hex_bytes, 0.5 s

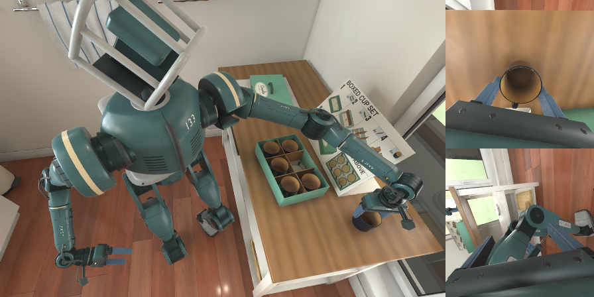R -404 1008 228, 86 50 11, -48 86 -13, 110. L 520 774 313, -1 100 0, -100 -1 7, 74. Base. Camera 1616, 0 78 62, 100 0 0

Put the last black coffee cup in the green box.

8008008008008008000007749803A180480088F738800800800
